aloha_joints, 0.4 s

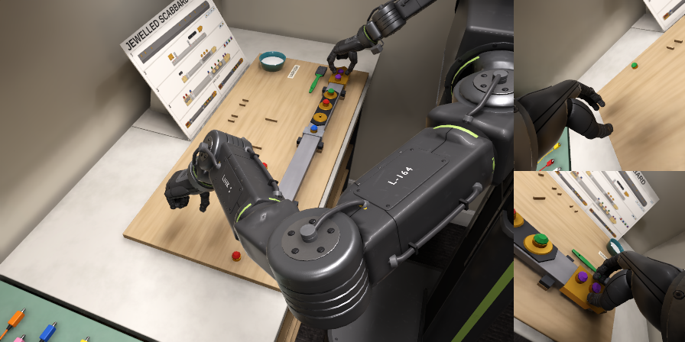R joints 84 98 -123 127 18 -34 69, 372 -386 68, 6 -3 -100, 100 1 6, 25, tips 12 20 104, 20 56 105, 6 59 105, -9 35 49, -19 34 44. L joints 78 66 -97 113 44 -55 65, 520 272 119, -1 0 -100, -100 -1 1, 32, tips 13 -17 104, 20 -61 105, 5 -63 105, -8 -34 55, -17 -33 50. Torso joints 733. Base. Camera 190 703 744, 28 -64 -71, -93 -37 -3
[1.359, 1.144, -1.699, 1.974, 0.766, -0.958, 1.128, 0.40, 0.013, -0.017, 0.104, 0.020, -0.061, 0.105, 0.005, -0.063, 0.105, -0.008, -0.034, 0.055, -0.017, -0.033, 0.050, 1.469, 1.710, -2.155, 2.220, 0.320, -0.587, 1.196, 0.32, 0.012, 0.020, 0.104, 0.020, 0.056, 0.105, 0.006, 0.059, 0.105, -0.009, 0.035, 0.049, -0.019, 0.034, 0.044, 0.733, 0.000, 0.000, 0.000]

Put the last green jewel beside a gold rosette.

[1.389, 0.765, -1.707, 1.630, 0.813, -0.978, 1.157, 0.32, 0.013, -0.019, 0.104, 0.020, -0.059, 0.105, 0.005, -0.060, 0.105, -0.008, -0.034, 0.056, -0.017, -0.032, 0.050, 1.506, 1.654, -1.923, 2.171, 0.810, -0.717, 0.856, 0.35, 0.012, 0.019, 0.104, 0.020, 0.059, 0.105, 0.006, 0.061, 0.105, -0.009, 0.035, 0.054, -0.018, 0.033, 0.049, 0.732, 0.000, 0.000, 0.000]
